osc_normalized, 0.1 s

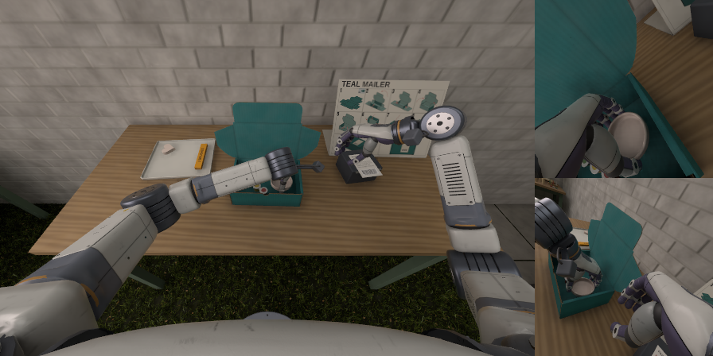R 543 -231 971, -1 32 -95, 75 63 21, 31, tips 15 24 124, 21 69 125, 4 70 125, -12 70 122, -27 72 110. L 567 -51 824, 0 0 -100, -100 3 0, 69, tips 14 -4 124, 21 -88 125, 4 -89 125, -12 -83 121, -27 -85 109. Base. Head 0 50. Camera 128 1 1365, 64 0 -77, 0 -100 0

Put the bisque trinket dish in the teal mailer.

[0.000, 0.000, 0.000, 0.000, 0.000, 0.000, 0.36, 0.000, 0.000, 0.000, 0.000, 0.000, 0.000, 0.000, 0.000, 0.000, 0.000, 0.000, 0.000, 0.000, 0.000, 0.000, 0.002, -0.005, -0.035, 0.000, 0.000, 0.000, -0.15, 0.000, 0.000, 0.000, 0.000, 0.000, 0.000, 0.000, 0.000, 0.000, 0.000, 0.000, 0.000, 0.000, 0.000, 0.000, 0.000, 0.000, 0.000, 0.000, 0.000]
